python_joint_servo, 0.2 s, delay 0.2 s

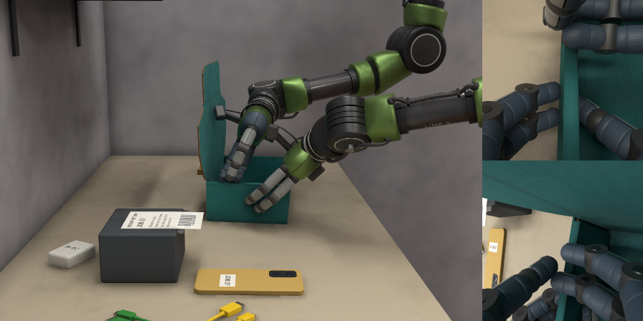R joints -16 3 76 85 -68 57, 502 80 89, 32 64 -70, 24 -77 -59, 0, tips 0 -13 146, 12 7 145, -12 -3 140. L joints -14 -21 97 54 -41 53, 454 88 43, 70 -3 -71, -5 -100 -1, 6, tips 0 14 145, 12 -9 146, -12 -8 144. Torso joints 739. Base. Camera 381 1118 363, 10 -97 -23, -100 -10 0
right.servo_j([-0.273, 0.049, 1.318, 1.486, -1.190, 0.994])
right.gripper.move(0.000)
right.move_thumb(0.000, -0.013, 0.146)
right.move_index(0.012, 0.007, 0.145)
right.move_middle(-0.012, -0.003, 0.140)
left.servo_j([-0.245, -0.360, 1.701, 0.937, -0.707, 0.925])
left.gripper.move(0.006)
left.move_thumb(0.000, 0.014, 0.145)
left.move_index(0.012, -0.009, 0.146)
left.move_middle(-0.012, -0.008, 0.144)
torso.move(0.739)
base.move(0.000, 0.000, 0.000)

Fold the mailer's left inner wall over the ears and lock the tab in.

right.servo_j([-0.278, 0.052, 1.278, 1.484, -1.181, 0.970])
right.gripper.move(0.036)
right.move_thumb(0.000, -0.012, 0.145)
right.move_index(0.012, 0.027, 0.151)
right.move_middle(-0.012, 0.055, 0.150)
left.servo_j([-0.245, -0.360, 1.705, 0.934, -0.710, 0.931])
left.gripper.move(0.001)
left.move_thumb(0.000, 0.008, 0.143)
left.move_index(0.012, -0.006, 0.145)
left.move_middle(-0.012, 0.000, 0.141)
torso.move(0.737)
